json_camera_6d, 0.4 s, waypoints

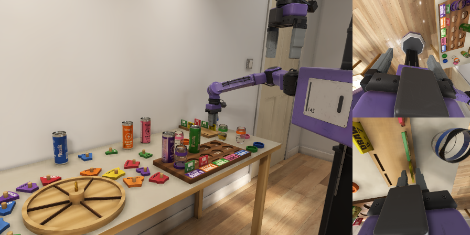R 222 36 1543, -4 97 24, 75 -13 65, 24. L 295 -178 703, -4 97 25, -24 -25 94, 94. Base. Camera 466, 4 -97 -25
{"right": {"position": [0.222, 0.036, 1.543], "rotation": [-0.658, -0.204, 0.725, 0.752, -0.132, 0.645], "gripper": 0.024}, "left": {"position": [0.295, -0.178, 0.703], "rotation": [-0.970, 0.025, -0.244, -0.242, -0.248, 0.938], "gripper": 0.094}, "base": [0.000, 0.000, 0.000]}

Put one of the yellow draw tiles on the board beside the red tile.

{"right": {"position": [0.222, 0.048, 1.547], "rotation": [-0.658, -0.206, 0.725, 0.752, -0.132, 0.645], "gripper": 0.024}, "left": {"position": [0.295, -0.178, 0.703], "rotation": [-0.969, 0.025, -0.244, -0.243, -0.248, 0.938], "gripper": 0.094}, "base": [0.000, 0.000, 0.000]}
